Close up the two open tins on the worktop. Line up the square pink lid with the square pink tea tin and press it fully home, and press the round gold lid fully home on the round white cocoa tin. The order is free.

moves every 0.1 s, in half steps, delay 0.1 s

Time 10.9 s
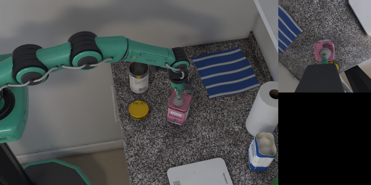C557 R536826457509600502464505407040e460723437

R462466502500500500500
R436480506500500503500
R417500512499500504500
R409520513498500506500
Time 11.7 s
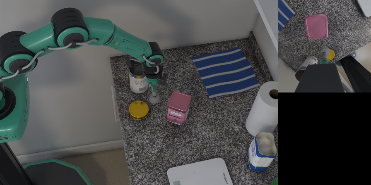C557 R510827461505600501464503407040e451706440

R444550506498500506500
R459546505498500506500
R474536501499500504500
R487518498500500503500
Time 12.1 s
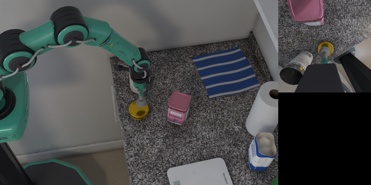C557 R499838463501600500464501407040e451709444

hold
hold
R498500499
hold
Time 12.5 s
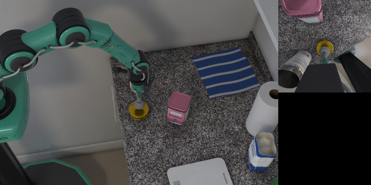C557 R497841463500600500464500407040e451710444

R498514499
R500538497
R498550496
R500540497
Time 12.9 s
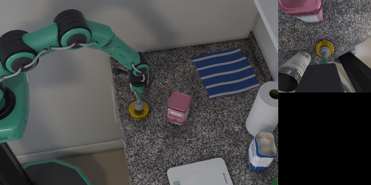C557 R497844463500600500464500407040e452713444

R498526499
R498516499
R497510498
R497506498
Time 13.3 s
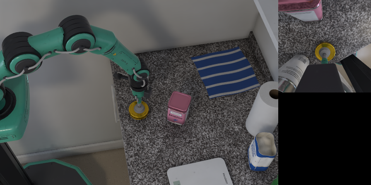C557 R498851463500600500464500407040e454719445

hold
hold
R497502498500500500460
hold
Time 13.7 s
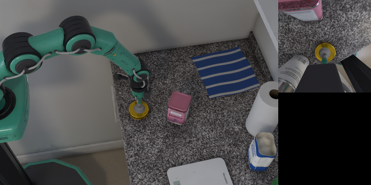C557 R498852463500600500464500407040e454719445

hold
hold
hold
hold
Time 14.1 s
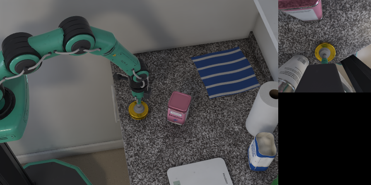C557 R497852463500600500464500407000e454719445

hold
hold
hold
hold
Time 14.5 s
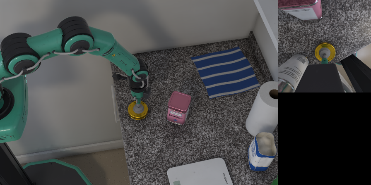C557 R497852463500600500464500407000e454720445

hold
hold
hold
R500502500
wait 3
R501480498
R501454498
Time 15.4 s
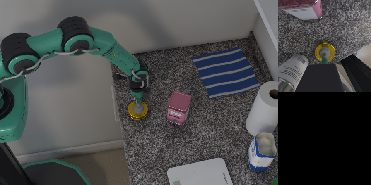C557 R496852463500600500464500407000e454720445

R504426501
R503414502500500500500
R504402508
R502400514502500501500
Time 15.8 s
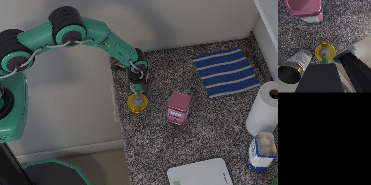C557 R496836464502600501464501407000e450709444

R503406530503500500500
R504412545
R504434567500500500500
R505454585
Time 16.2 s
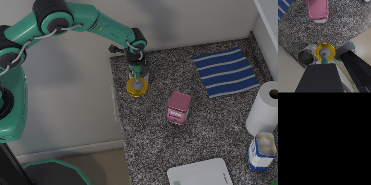C557 R496816471503600502464503407000e443696444

R503478591500500500500
R504488587501500498500
R502496568
R503498547504500498500
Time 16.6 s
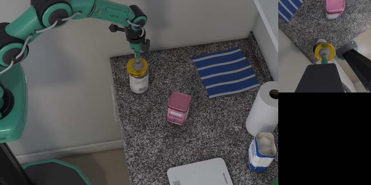C557 R496811490503600501464502407000e440698452

R502500524
R504500508
hold
hold
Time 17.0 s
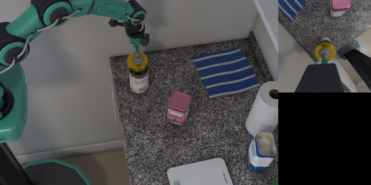C557 R496811494504600503464504407000e440699455

R503502500
hold
R503516500
R506538499
R506548499
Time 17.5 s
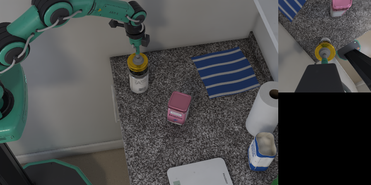C557 R497813494504600503464504407000e440700455

R504534501
R504518501
R502510501
R503508500
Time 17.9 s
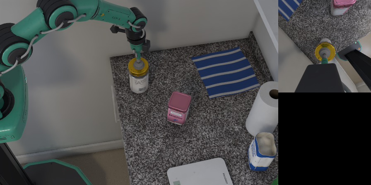C557 R497819494504600503464504407000e442704456

R504506501
R506504502
hold
R503504502
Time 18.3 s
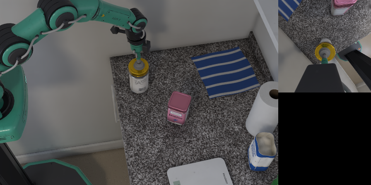C557 R497820494504600503464504407000e443705456

R504506501
R504510501499500502500
R503512500495500506500
R501510498495500506500
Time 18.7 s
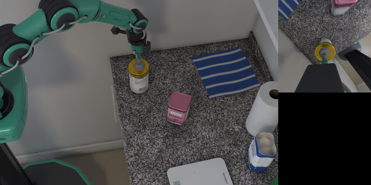C557 R497821494503600502464503407000e443707457

hold
hold
hold
R500508500
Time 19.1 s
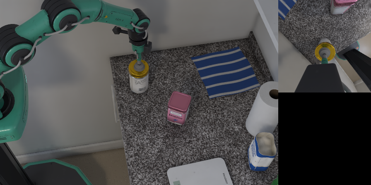C557 R497822494501600501464501407000e444709457

R501518498
R501524498
R500524497
R500526497499500502500
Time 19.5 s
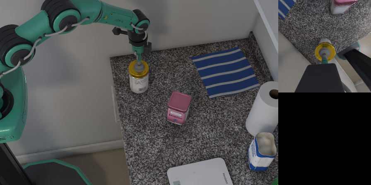C557 R497823494501600501464501407000e445710458

hold
R498526496
hold
R498526496
hold
R497526498
hold
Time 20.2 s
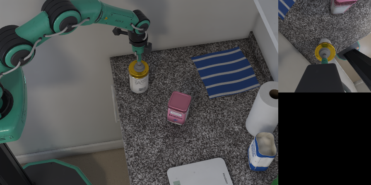C557 R497824494501600501464501407000e445711458

hold
R503500500499500502530
R503496500
R503484500
R498468499
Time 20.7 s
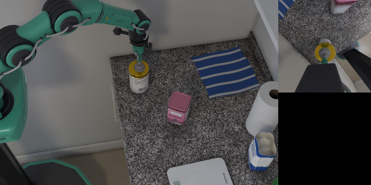C557 R498824494500600500464500407040e445710458

R490452493
R484442488
R468434477
R450434466
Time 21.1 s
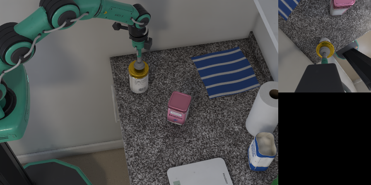C557 R497816494500600500464500407040e442703456

R439446461
R439458461
R451470469
R465480477
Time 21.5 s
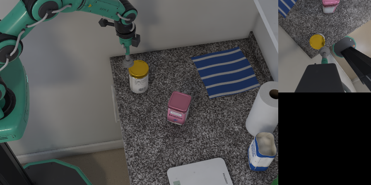C557 R486804487501600501464501407040e433688450

R481490486
R492496494
hold
hold
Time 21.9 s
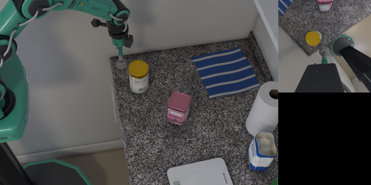C557 R481802484500600500464500407040e429684448

hold
hold
R498496496
R495494496
hold
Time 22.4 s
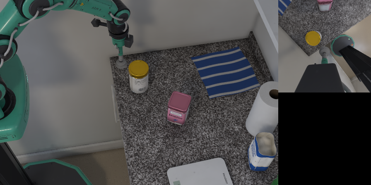C557 R481802484500600500464500407040e429684448

hold
hold
hold
hold
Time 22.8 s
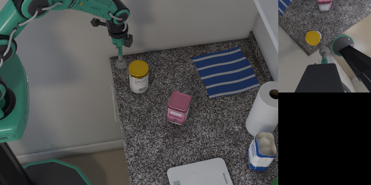C557 R480801484500600500464500407040e429684448

hold
hold
hold
hold
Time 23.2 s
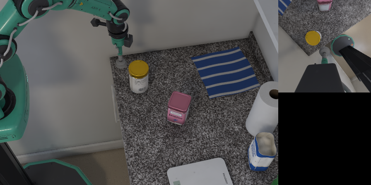C557 R480801484500600500464500407040e429684448

hold
hold
hold
hold
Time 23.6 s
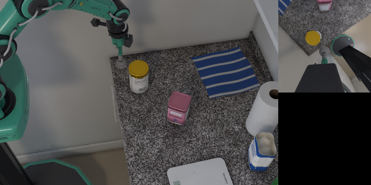C557 R480801484500600500464500407040e429684448

done
